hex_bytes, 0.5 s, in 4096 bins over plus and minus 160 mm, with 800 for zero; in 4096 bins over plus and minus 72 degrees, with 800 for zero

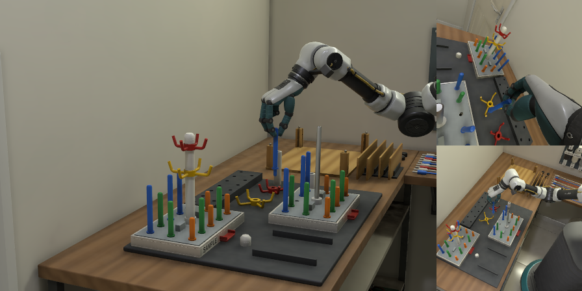R 151 331 1640, -6 100 -1, -95 -6 -31, 2, tips 15 38 124, 24 57 125, 6 54 124, -10 42 56, -22 42 51. Base. Camera 541, 0 22 98, 100 0 0

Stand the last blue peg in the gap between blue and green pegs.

AF566797A80281764BFFF800800800800800800800800800800800800800800800800800800
